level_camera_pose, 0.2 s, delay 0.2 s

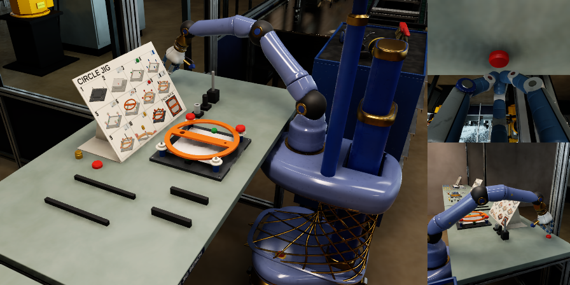R -214 701 1723, -45 87 21, -77 -25 -59, 0, tips 0 -6 147, 8 5 147, -5 5 148. Base. Camera 747, 0 53 85, 100 0 0
R447675681455587521423475441000t500500500i500500500m500500500 B500500500

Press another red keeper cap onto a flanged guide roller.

R447679681455587521424475441000t500504497i495497497m506496496
